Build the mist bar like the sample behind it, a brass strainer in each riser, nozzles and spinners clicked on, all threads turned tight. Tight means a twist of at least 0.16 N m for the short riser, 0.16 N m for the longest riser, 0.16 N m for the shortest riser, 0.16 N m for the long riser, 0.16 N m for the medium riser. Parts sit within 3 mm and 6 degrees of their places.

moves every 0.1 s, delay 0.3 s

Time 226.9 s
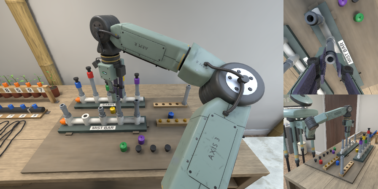C536 R473577351500600500448500415019e549542308 E500535

R500500500500561500500e500497498
R500500500500563500500e500498499
R500500499500563500500e500501501
R500500500500561500500e500504503
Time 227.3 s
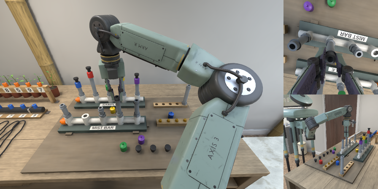C536 R473576351500600500401500486019e549542309 E500535

R500500499500562500500e500500500
R500500499500557500510e501502501
R500500499500538500500
R500500500500515500500
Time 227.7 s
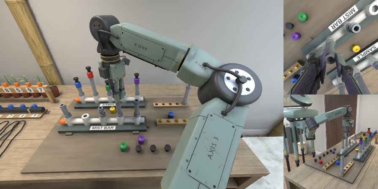C536 R473577351500600500427500569019e549542309 E500535

hold
R500500500500496500500
R500500500500476500500e500513508
R500500500500455500500
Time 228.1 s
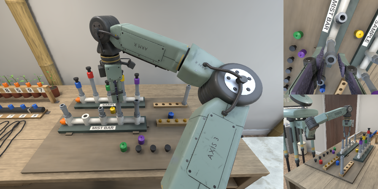C536 R473577351500600500465500594029e549542309 E500535

R499500501500443500500
R499500500500440500500e499513509
R500500500500440500500e500508505
R501500500500441500500e500501501
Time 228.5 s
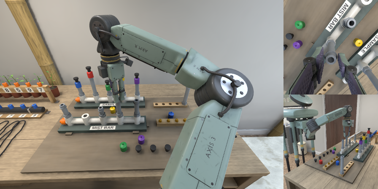C536 R473576351500600500430500571029e549546312 E500535

R500501500500441500500e500501500
R500500499500441500500e500500500
R500500499500441500500e500497498
R500500500500441500500e500499500
